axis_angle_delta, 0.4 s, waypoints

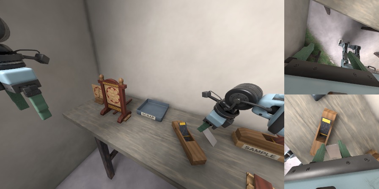R 634 -112 131, 26 24 -94, 85 -51 11, 42. L 317 417 297, 0 0 -100, 0 -100 0, 110. Base. Camera 223 34 464, 83 33 -45, 37 -93 0

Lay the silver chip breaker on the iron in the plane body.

right position: 5.4 8.2 1.5; rotation: 0.23 -0.31 -0.92 26.8; gripper: 3.2
left position: 0.0 0.0 0.0; rotation: -0.99 -0.13 -0.05 0.1
